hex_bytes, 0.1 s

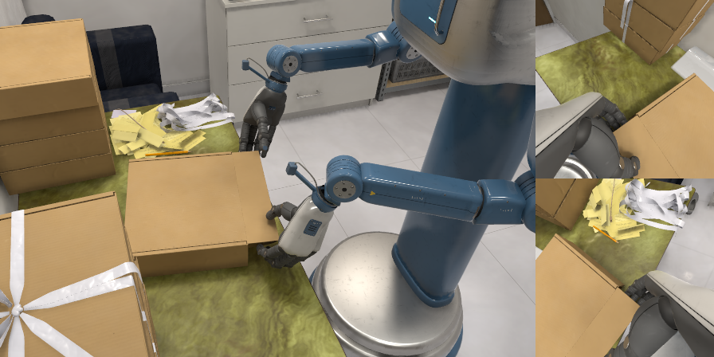R -10 903 1093, -6 54 -84, -37 77 52, 127, tips 21 -8 176, 30 141 178, 6 140 178, -18 141 173, -40 141 149. L 34 933 808, -49 67 56, 18 -55 82, 65, tips 21 -24 176, 30 -110 179, 6 -110 177, -18 -110 173, -39 -113 155. Camera 1019, 2 68 73, 100 -3 0

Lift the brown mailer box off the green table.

80080080080080080012C8008008008008008008008008008008008008008008007F87F680E800800800865800800800800800800800800800800800800800800800
